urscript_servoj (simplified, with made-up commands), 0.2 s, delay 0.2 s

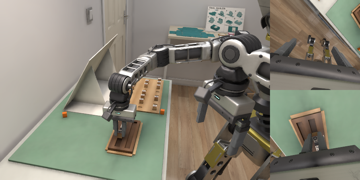R joints 80 23 -83 67 -99 90 -16, 550 -136 52, 0 0 -100, 87 -50 0, 17. L joints 109 40 -86 110 -70 100 -108, 381 135 237, 0 0 -100, 0 -100 0, 110. Torso joints 417. Base. Camera 703 431 570, -30 -82 -49, -95 32 3
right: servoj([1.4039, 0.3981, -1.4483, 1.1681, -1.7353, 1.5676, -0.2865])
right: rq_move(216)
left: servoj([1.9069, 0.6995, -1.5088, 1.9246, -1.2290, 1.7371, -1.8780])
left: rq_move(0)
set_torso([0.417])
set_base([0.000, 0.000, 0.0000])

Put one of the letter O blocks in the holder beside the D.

right: servoj([1.3852, 0.4028, -1.4560, 1.1685, -1.7456, 1.5462, -0.2893])
right: rq_move(255)
set_base([0.000, 0.000, -0.0001])
